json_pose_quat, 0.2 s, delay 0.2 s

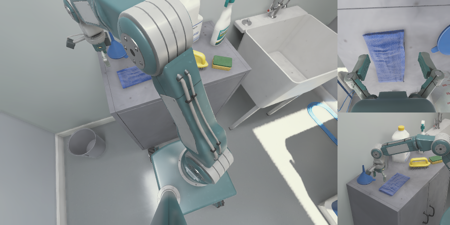R 524 250 1022, 1 1 -100, 100 7 1, 70. Camera 1 137 1461, 42 -13 -90, -30 -95 0
{"arm": {"position": [0.524, 0.250, 1.022], "rotation": [0.000, 0.681, 0.732, 0.007], "gripper": 0.070}}

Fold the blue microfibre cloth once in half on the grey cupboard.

{"arm": {"position": [0.519, 0.258, 1.028], "rotation": [-0.002, 0.681, 0.732, 0.006]}}
